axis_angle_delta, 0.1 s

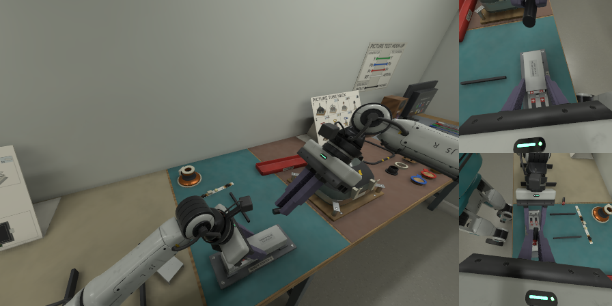R 423 -199 186, -4 59 -81, 100 8 0, 13. L 420 -136 42, 16 -57 -81, -96 -27 0, 52. Base. Camera 155 -15 531, 83 -15 -54, -17 -98 0

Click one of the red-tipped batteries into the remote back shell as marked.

right position: 0.2 0.0 -0.1; rotation: 0.18 0.98 -0.04 0.2; gripper: 0.7
left position: -0.1 1.0 -3.3; rotation: 0.84 0.50 0.21 4.7; gripper: 4.2
base: 0.0 0.0 0.0
